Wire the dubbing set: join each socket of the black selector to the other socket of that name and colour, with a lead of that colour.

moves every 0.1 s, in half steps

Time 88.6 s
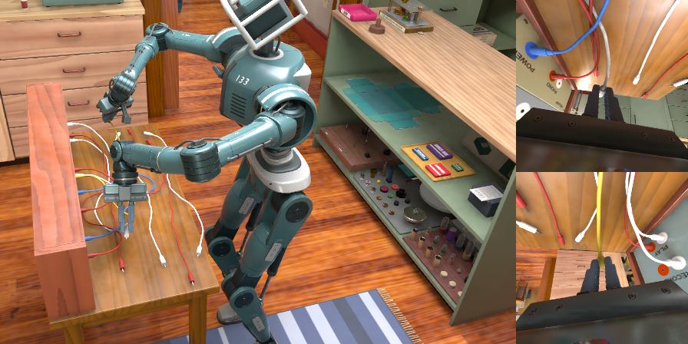C536 R385746665457583536435500424012e426690716 L429752530507582444599501514011e480682515

R485452469497450500500 L463460554500542500500
R481474460497452500500 L452472567500548503500
R478492452496454498500e499486498 L446480576500552503500
R477500448496454498500 L445484581501554502500
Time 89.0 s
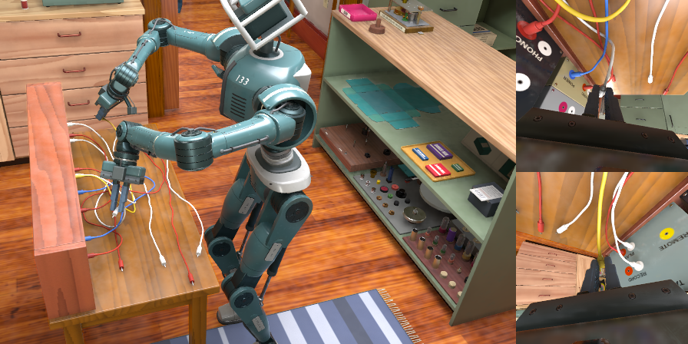C536 R381741656449584518465499407012e427687719 L419746544486582445598502478011e476678520

R477500445497454500500 L445486581501554502500
R479500446497454500500 L445486581502554503500
R480502448497454500500 L446486583502554503500
R481502447497454500500 L446484586501554502500
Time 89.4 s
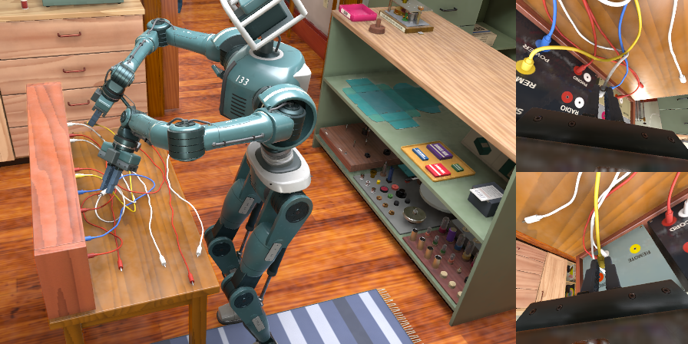C536 R377741645446584499497497400012e426687717 L408744561465583456582504443011e471676526

R481500447496454501500 L446484586501554502500
R481500447494456499500 L448486585501552502500
R482502451496458498500 L448486582501550502500
R486506461497468500500 L450486581501544502500
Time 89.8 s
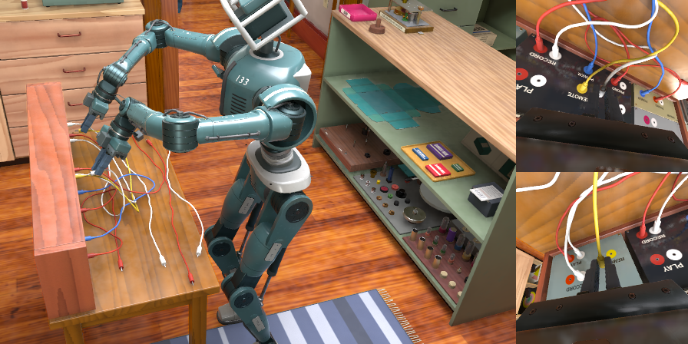C536 R373741634450584480528494404012e425687716 L397740579451582472555505417011e466675534

R490512473498480501500 L453486578502536503500
R494518482500490500500 L455486577501526502500
R496522491e495502489 L455488572501520502500
R497526492e495500489 L458492565501516502500
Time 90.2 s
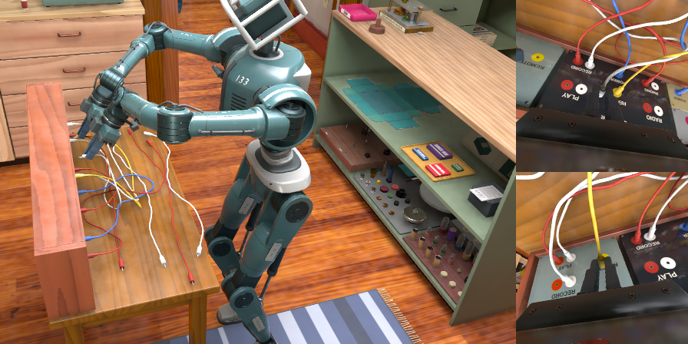C536 R372745631451584477534494406012e424689713 L388738595446582482539506408011e461675543

R495526494e497510492 L463498554501514502500
R493528493e497512492 L471510535500510500500
R489530495 L480520517
R490526497 L488524504
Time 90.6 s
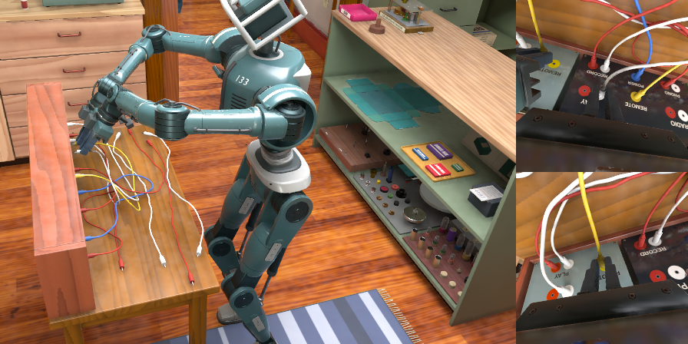C536 R370751629451584477534494406012e423690711 L383740601445582486534506406011e459678551

R496516498 L494516499
R499508498
L500502500
hold
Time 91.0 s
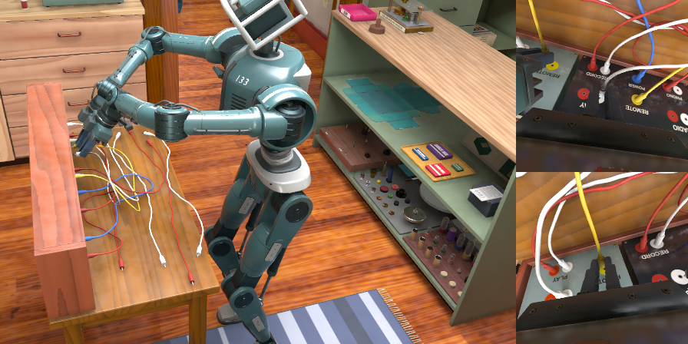C536 R369753629451584477534494406012e423692710 L382742601445582486534506406011e458679552

hold
R497500500500494497500 L495500496
R494498499502488496500 L489500495
R490500497502488496500 L486502495
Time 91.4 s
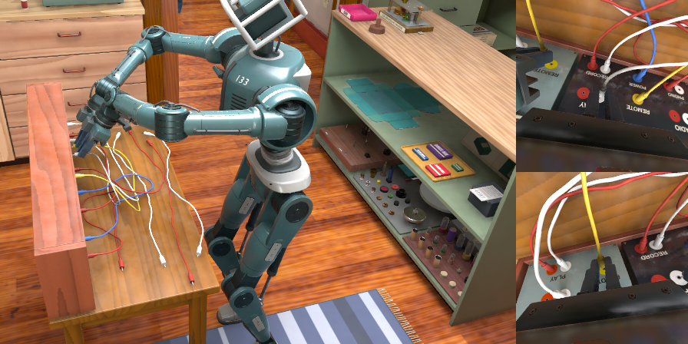C536 R369753629454585475539494408012e423691710 L381742600445582486534506406011e458680552

R488502497500492497500 L484502495
R484502495 L481502491
R480500492 L477502489500500503500
R474500492500500503500 L472500485
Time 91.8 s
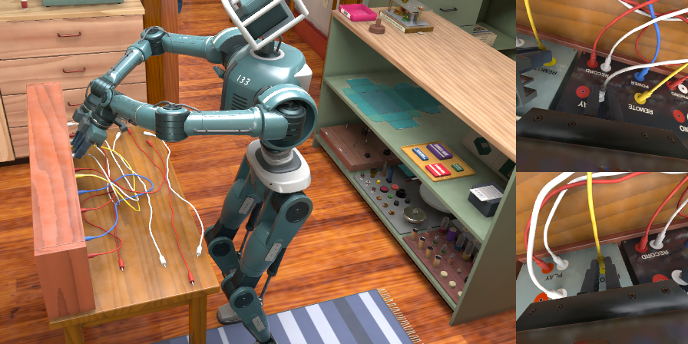C536 R367753628456586475541494409012e422691709 L378742599445582486534507406011e458681553

R465498489 L463500480499500506500
R465498489497500507500 L462500478497500507500
R465498489 L460500475
R465498489 L461500476
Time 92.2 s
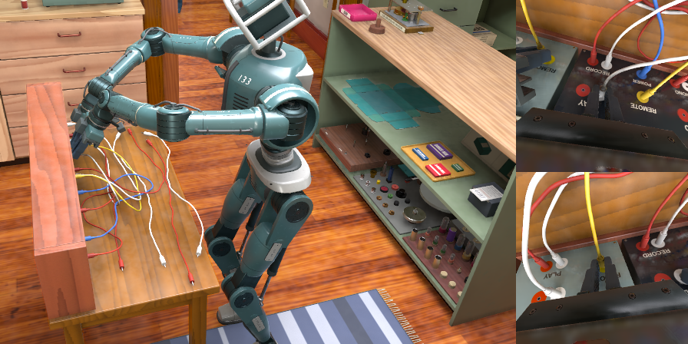C536 R365753628457587475542494409011e422692707 L377742599445582486533506406011e458682554

hold
hold
R462496488
R456494487
hold
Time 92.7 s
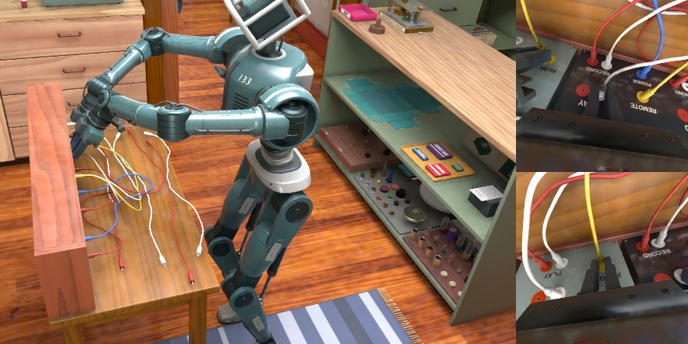C536 R365753628458587475542494409011e421692706 L377742599445583486533506406011e458682554

R456494487494502512500
hold
hold
R453494487
R452494488
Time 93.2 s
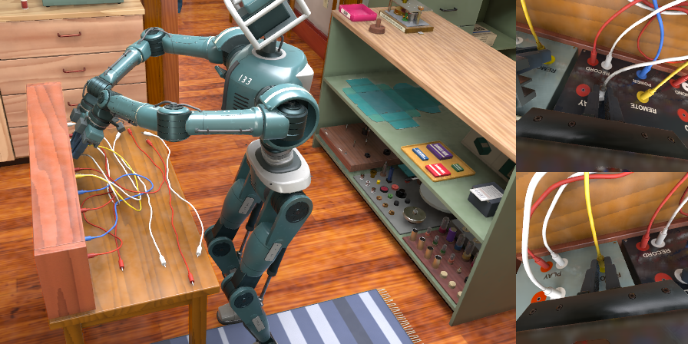C536 R365753628458587475541494409011e421692706 L377742599445583486533506406011e458682554

hold
hold
R451494486
hold
hold
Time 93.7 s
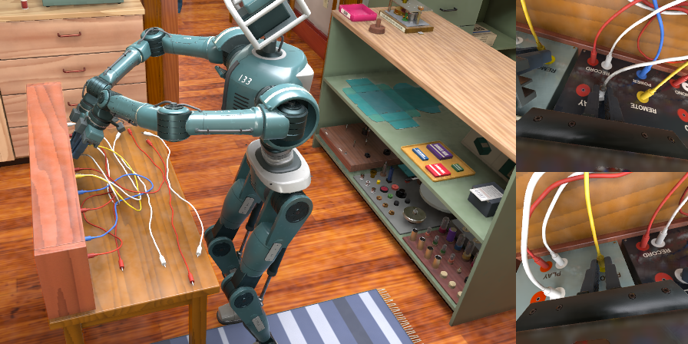C536 R365753628458587475541494409011e421692706 L377742599445583486533506406011e458682554

hold
R456496487
R459496488
R463496490495504511500
R469496491496506508500
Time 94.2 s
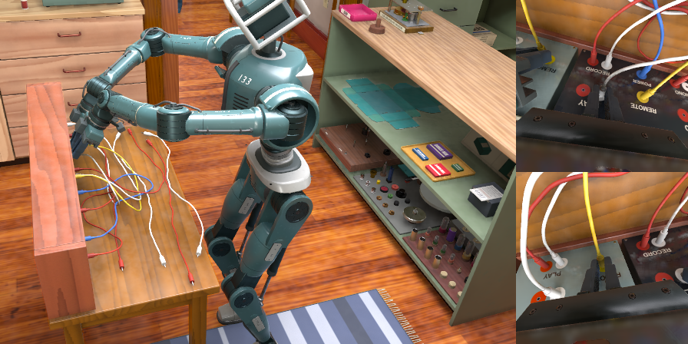C536 R365753628457587475540494409011e421692706 L377742599445583486533506406011e458682554

R474496492
R480498492497506507500
R484498495
R489498495498504504500
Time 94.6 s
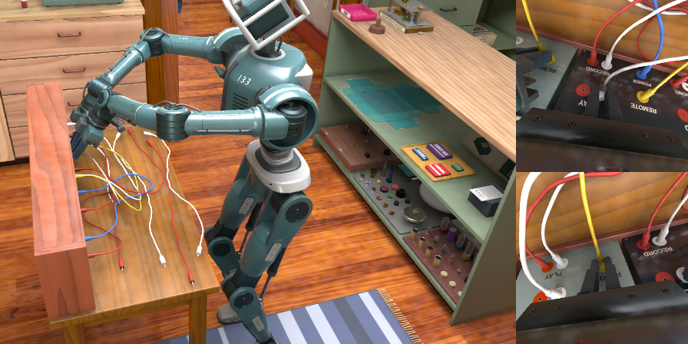C536 R365753628456587477538494408011e421692706 L377742599445583487533506406011e458682554

R493498497498504501500
R496498498498504501500
hold
R490498497
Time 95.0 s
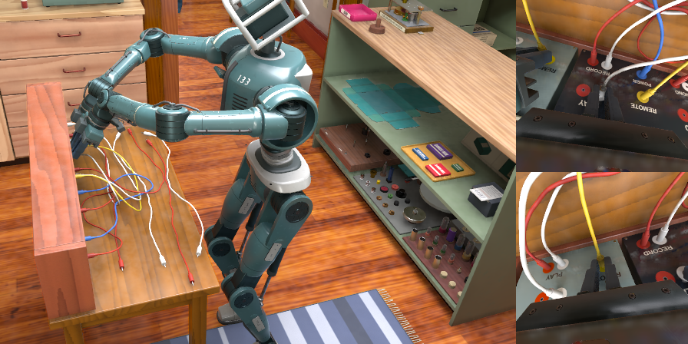C536 R365753628455586477536494407011e421692706 L377742599445583487533506406011e458681554

R485498496500502503500e498490497
R478498494
R471496494498500504500
R464496491497500507500
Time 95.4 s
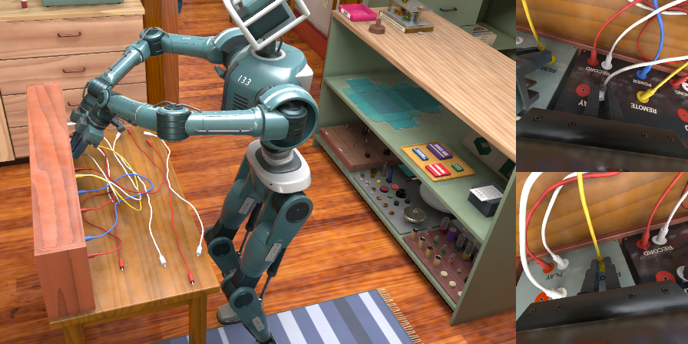C536 R365753628457587477536494407011e421691705 L377742599445583486533506406011e458682554

R461496491
R459496490
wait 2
R459496490
R456498490
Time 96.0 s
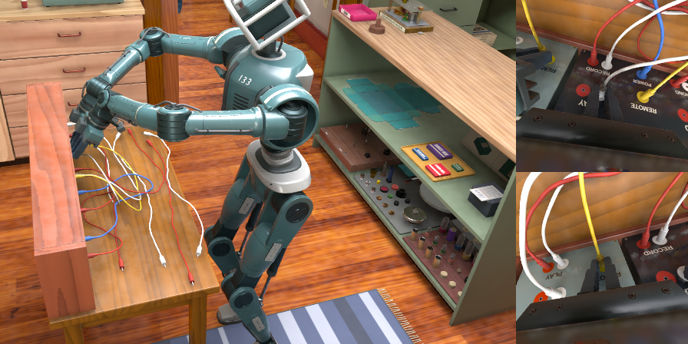C536 R365753628458588478536494407011e421691705 L376742599445583486533506406011e458682554

R455500488494502512500
R453500487
hold
hold
R480498497499500506500 L482500488499500506500
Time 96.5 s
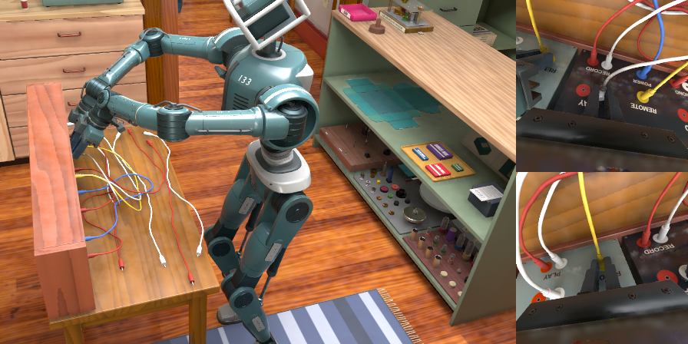C536 R364753627457587477536494407011e420692704 L376742599445583486533506406011e458682554

R496498501500500500510 L496500498498500501510
R501498502500500500506 L499500498498500501506
L499500498
hold
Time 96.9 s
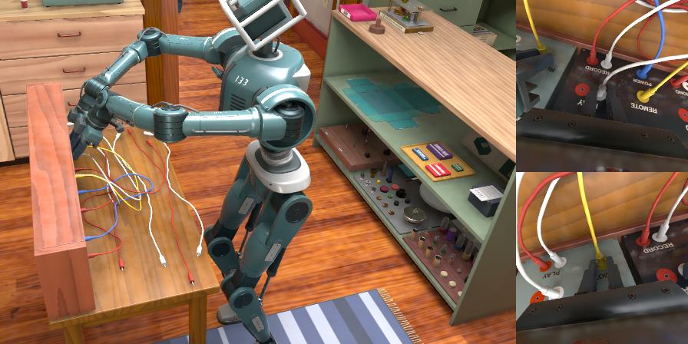C536 R364753627457587477536494407017e420691705 L376742598445582486533506406017e458681553

L501498502
R501496502 L503494500
R505490504 L506488501
R509478506 L510478497
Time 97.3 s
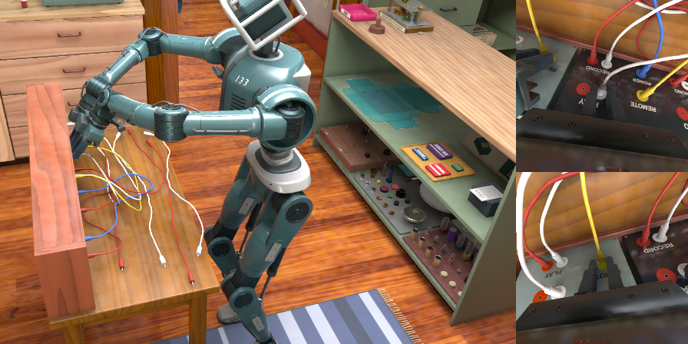C536 R364752627457587477536494407017e421691706 L377741599445582486533506406017e458680553

R513470508500502500500 L519476492502496499500
R518466512500504500500 L532482469502488499500
R522468514500508500500 L545492446499478498500
R524468517501514502500 L553504427499470498500
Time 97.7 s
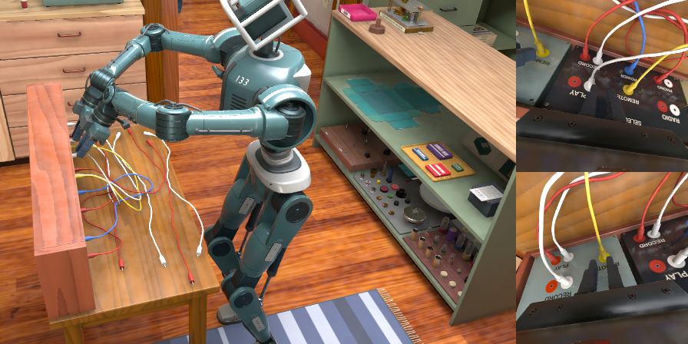C536 R367746630456587478534494406017e422688710 L382738595446582483538506408017e460677547

R526472523503518500503 L556510417499466498503
R529480536503526500500e508484519 L554512417499464498500
R531486549503536500500e512486526 L549512420499464498500
R534494564504544502500e513490525 L542512428499464498500
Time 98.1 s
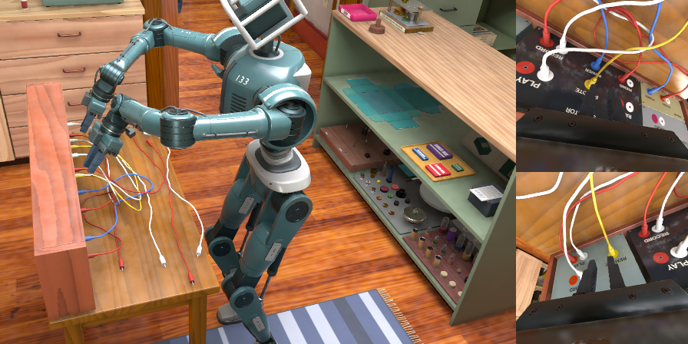C536 R374740637452587489515495401020e424685714 L394740576453583468562505422020e465675536

R535500573504552502500 L537512431499464498500
R536498577504556502500 L535508433499464498500
R537500579504556502500 L537510431500464497500
R537500579505554504500 L535510433500464497500
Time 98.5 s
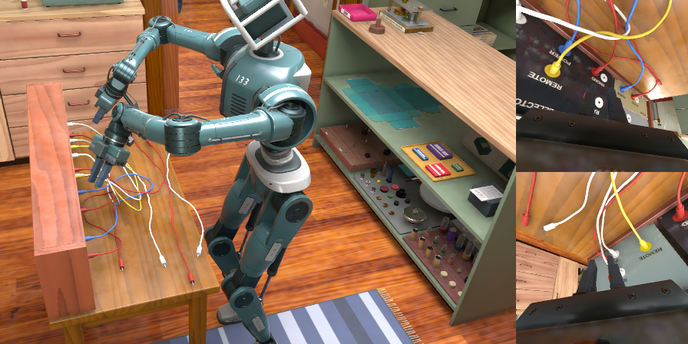C536 R382740653450586510477498403020e427685720 L402742561464583457580504440020e468675530

R539502578504556502500 L535512433499464498500
R537510572504554502500 L538516430498464497500
R535518566504550502500 L542520425499462498500
R532530558504546502500e507506510 L547530419499458498500
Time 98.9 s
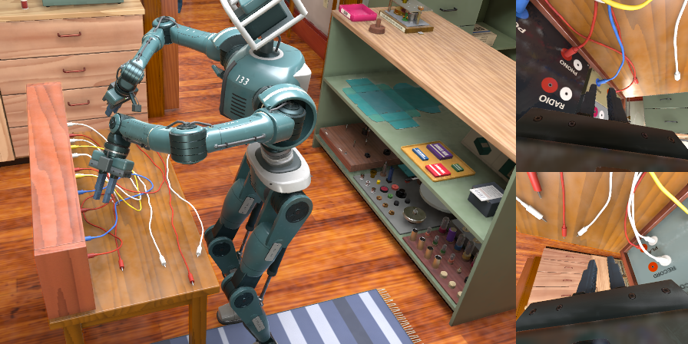C536 R390742668456584531442500418020e430687724 L410745547478583449593503464020e473677524

R529540551504542502500 L551536417499456498500
R527546544504540502500 L552540415498454497500
R529548543503540500500 L552540415499456498500
R528546542501538502500 L551540417499458498500
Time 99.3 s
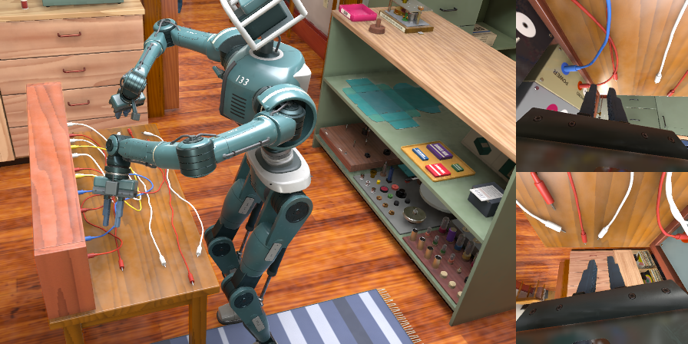C536 R396751678466583544421500439020e431690725 L420753529497583444600501495020e478682517

R525540538502536503500 L547538424499460498500
R519532530503528500500 L535528443499468498500
R511522519503518500500 L523518464499480498500
R507510510 L512508482
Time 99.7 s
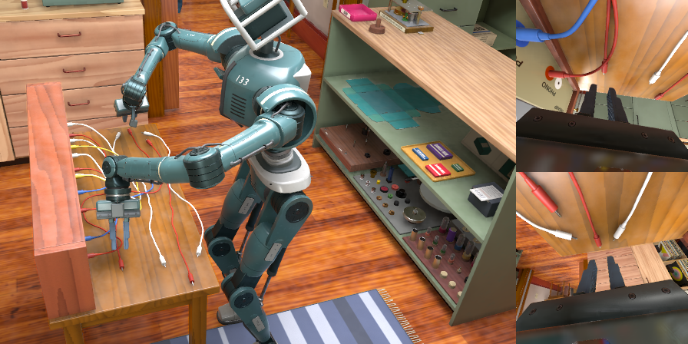C536 R400758684475582552410500457020e432693726 L428759516510582444598500518020e483685513

R504502502500502500500 L504502495500498500500
hold
hold
R497504500 L497508502500494500500
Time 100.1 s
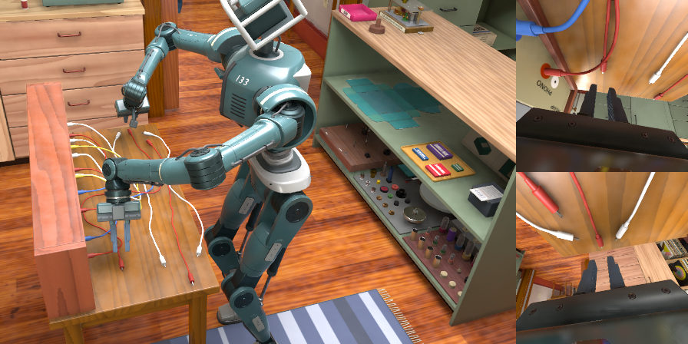C536 R401758685476582552409500458020e432693726 L428759516511582444598500519020e483686512

R497512500 L496520505500486500500
R499522498500498500500 L495536506500482500500
R500530500 L493544507500480500500
R498534501500498500500 L495544506500486500500
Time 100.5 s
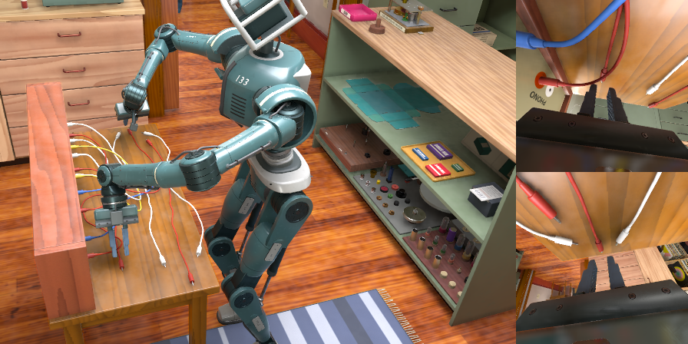C536 R400762685475582552410500457020e432695725 L427766517518582446595500531020e479690516

R497536502 L497536502500494500500
R498532501e496504495 L500524497
R500526503 L506514498
R498518501 L511504502
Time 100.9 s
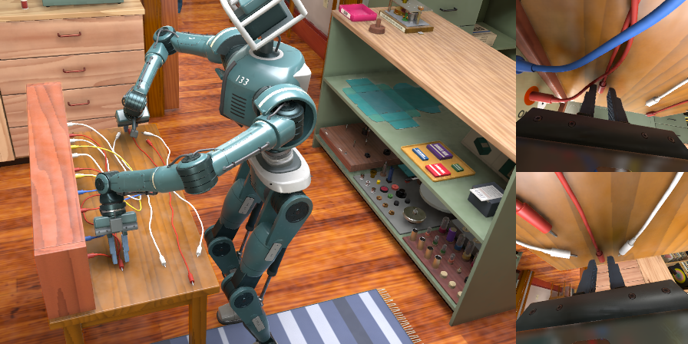C536 R400769685475582552410500457020e431697724 L427771517519582446594500533020e478693518

R500516503 L516502505
R498512504 L516500505
R498510504 L512502503
R500508503 L506506501
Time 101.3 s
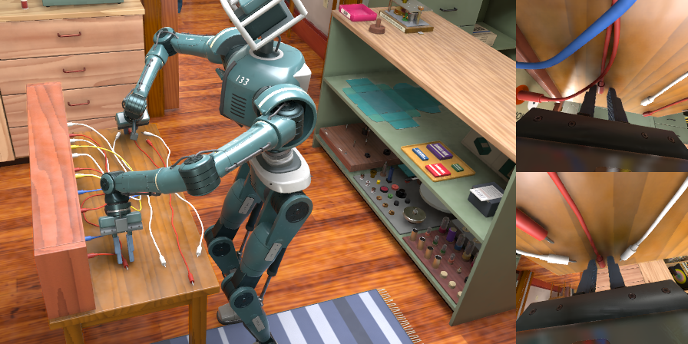C536 R399772686475582552410500457020e432698724 L430772518519582446594500533020e480693516

L500510500
R500504500 L500510500
L500506500
hold
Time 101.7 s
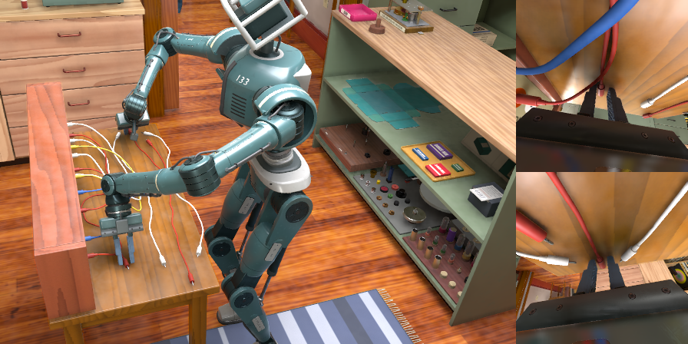C536 R399772686475582552410500457020e432698724 L431773518519582446594500533020e480694516

R500504500499500498480 L500504500500500500480
hold
hold
R500504503500500500500
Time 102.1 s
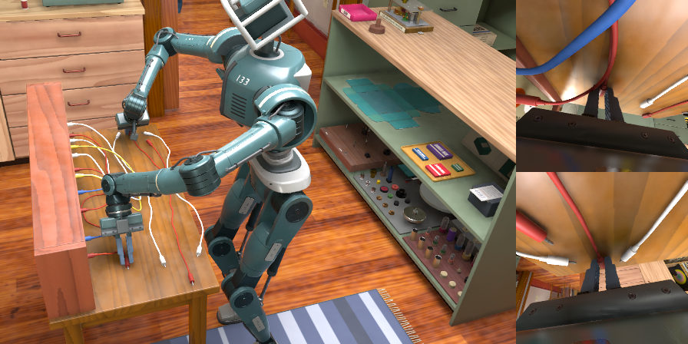C536 R399772686475582552410500457011e432698724 L431773518519582446594500533011e480694516

hold
hold
R500496500 L497496500
R499484496500498500500 L496484505
R496466488500492500500 L495462511500504500500
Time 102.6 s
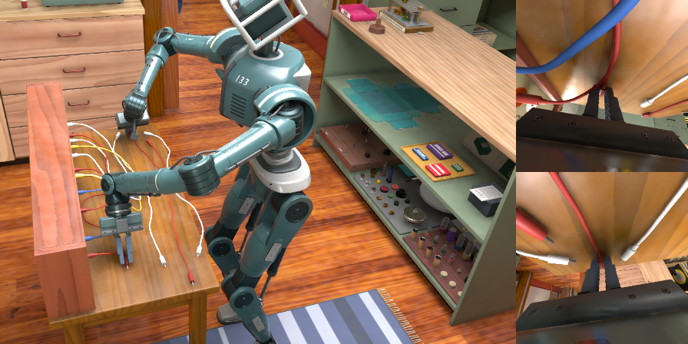C536 R399771685475582551410500456011e432697724 L430772518519582446594500533011e480693516

R492452481500484500500 L493442517500508500500
R477446475500472500500 L488426521500516500500
R463444473500460500500 L485414523500524500500e503446493
R455444471500450500500 L484408526499530498500e506438495
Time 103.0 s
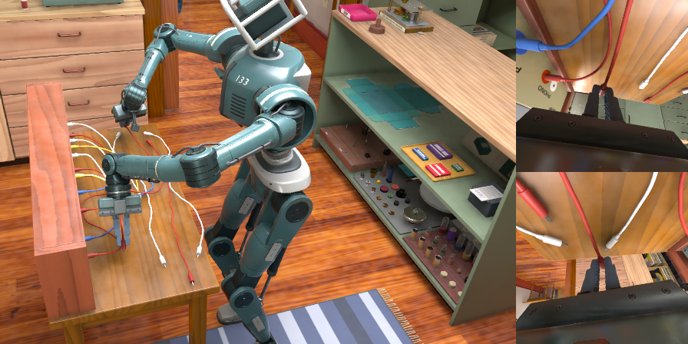C536 R395760681466582546420500440011e432693725 L428757522513582445597500522011e480685515

R452446471500448500500e508472514 L484410526499532498500e508444497
R453450470500448500500e509472516 L480418534499534498500
R455452468498450501500e511474515 L472424543500536500500
R460466472500452500500e511482515 L461452565500542500500
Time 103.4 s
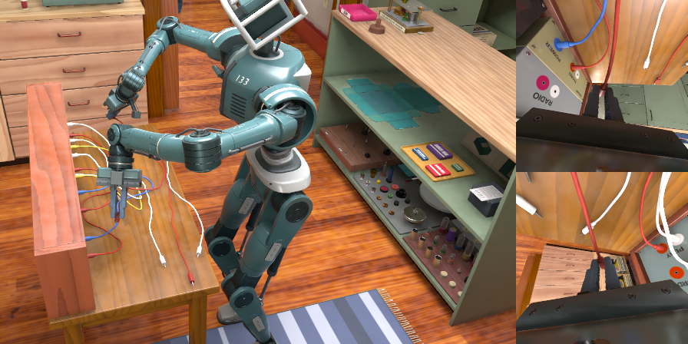C536 R385749674451582530448500415011e434688728 L424740529499582443600500498011e481674515

R462474475501456502500 L447472587500546500500
R465482479501460502500 L437490604500550500500
R466484477498462501500 L434496610500552500500
R468484479500464500500 L434500614500552500500
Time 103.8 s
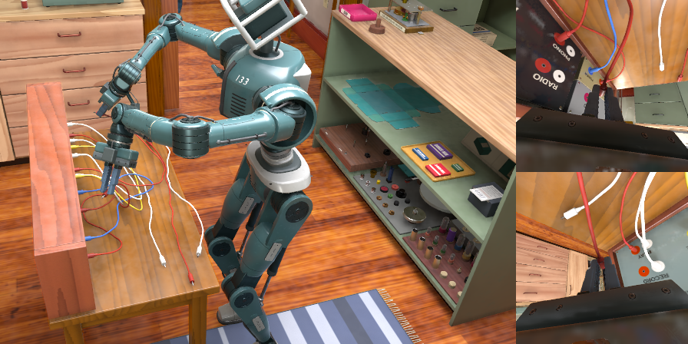C536 R378745669444582514475500403011e435686730 L412736550479582446593499463011e472672525

R469484478500464500500 L434502614501552502500
R469486478500462500500 L435502616503552500500
R469486478500462500500 L435500616503554500500
R469484478500464500500 L435500616500554500500
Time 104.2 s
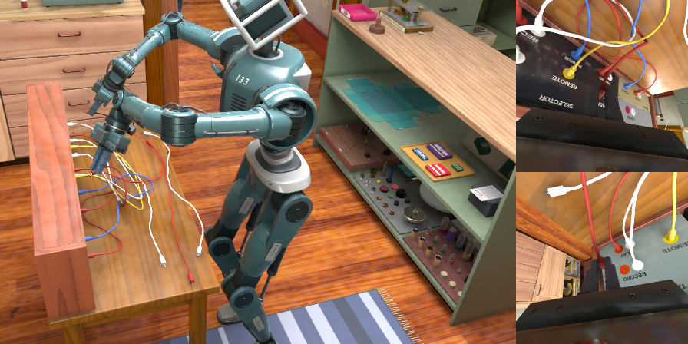C536 R371742665443582499502500400011e436685732 L399736574461582459573500431011e464673538

R469484478500464500500 L435500616500552500500
R469486478500464500500 L437500614501550502500
R470490479500466500500 L441502609501546502500
R473496480500476500500 L449506593501534502500
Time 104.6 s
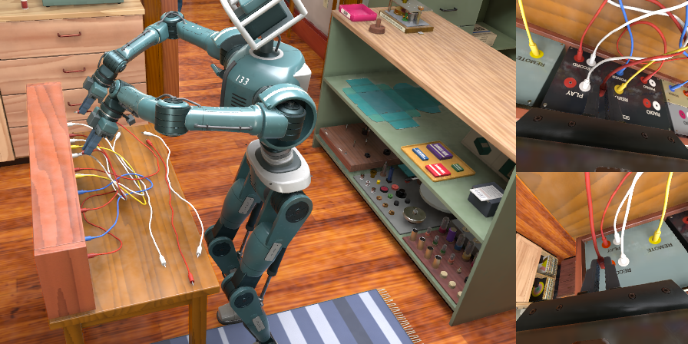C536 R365739661444582486525500403011e436684731 L387736595450582473547500412011e458675553

R474506482500484500500 L455512572500522500500
R479518485e485498486 L468520541
R484526492 L478526518500504500500
R489522495 L488522504
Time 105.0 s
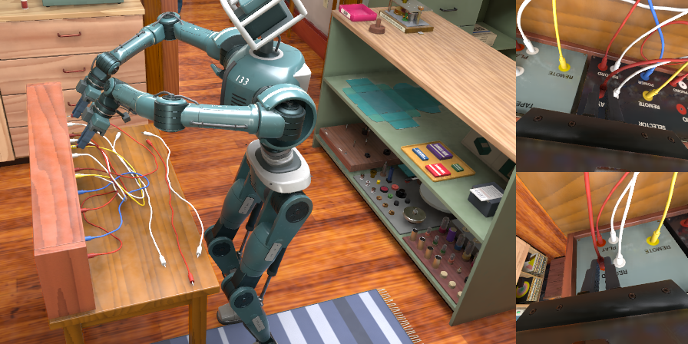C536 R360742657446582480534500406011e433684728 L379740609447582481534500406011e456680563

R496516498 L493516497
hold
R500504500
hold
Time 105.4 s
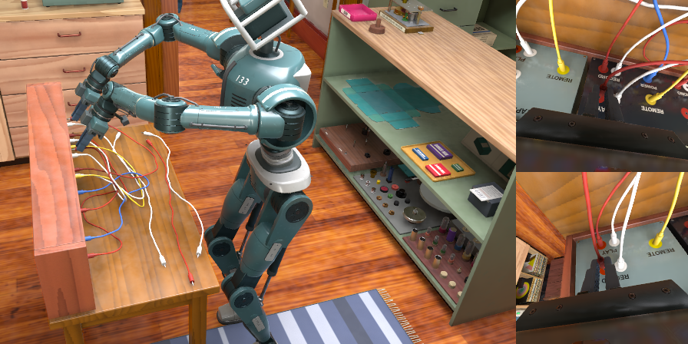C536 R359744657446582481534500406011e433685727 L378742608447582481534500406011e456681564

hold
R496500498 L496500501
R493500497 L492500499
R489500495 L488502497
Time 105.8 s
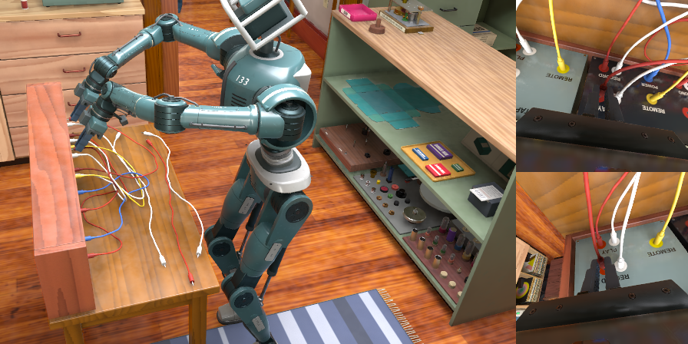C536 R359744657446582481534500406011e432685727 L377742608447582481534500406011e456681564

R486502495498500501500 L485502493501498502500
R481502494 L481502491
R477500492 L477502489
R473496490500500503500 L471500484498500504500
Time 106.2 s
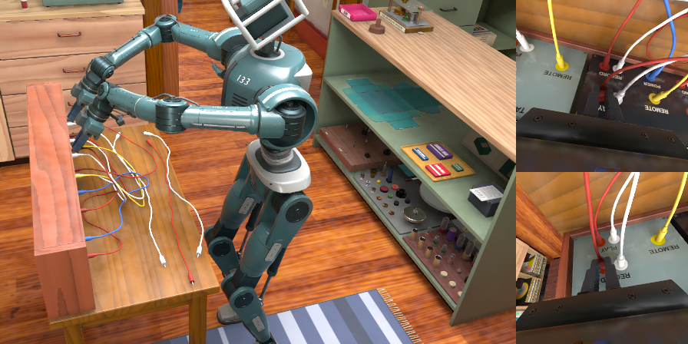C536 R356744656447582480534500406011e431686725 L374742607447583481535501406011e456683566

R467496489499500506500 L464500477
R467496489497500507500 L465500476497500507500
R465496489 L461500474
L461500474
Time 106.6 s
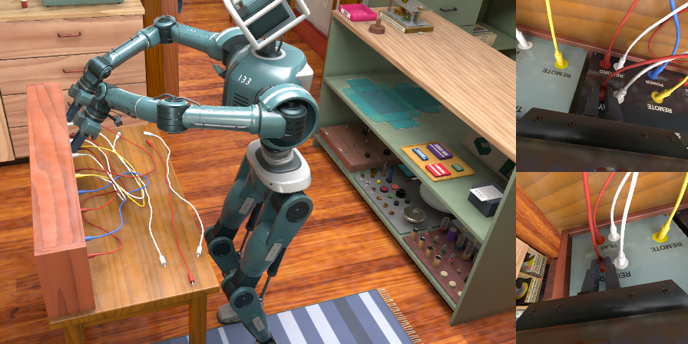C536 R354744655447582481534500406011e429686722 L373742606447583482534501406011e456683567

hold
hold
R485498496498500504500 L485500489498500504500
R497498500498500501510 L497500500501500502510
R500500500500500500507 L500500500501500502506
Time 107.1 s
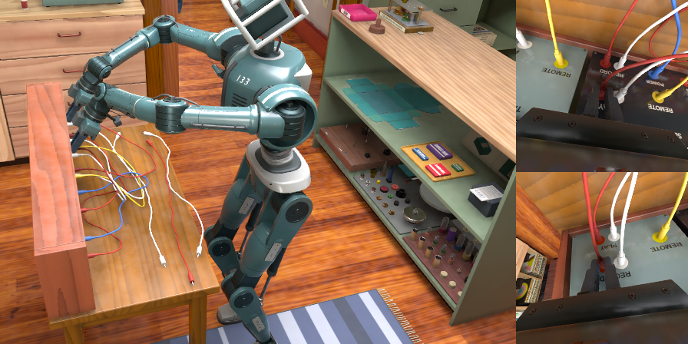C536 R354744655447582480534500406014e430686723 L372742606447583482534501406014e456683566

L501500502
hold
R501498502 L501498502
R503496500 L503496500
